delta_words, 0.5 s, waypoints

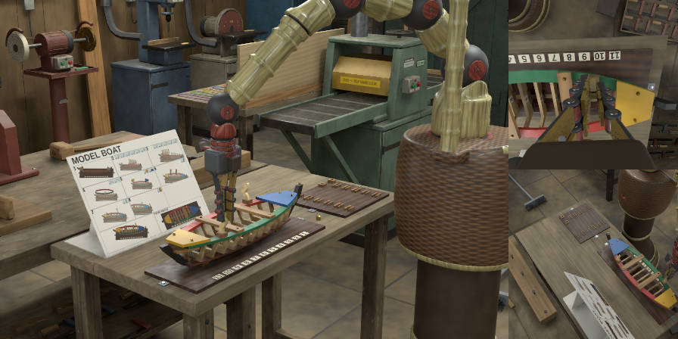R -81 676 1815, -1 100 1, -63 0 -78, 8. Camera 828, 0 29 96, 100 0 0

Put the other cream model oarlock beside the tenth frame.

R right 1 down 12 close 8
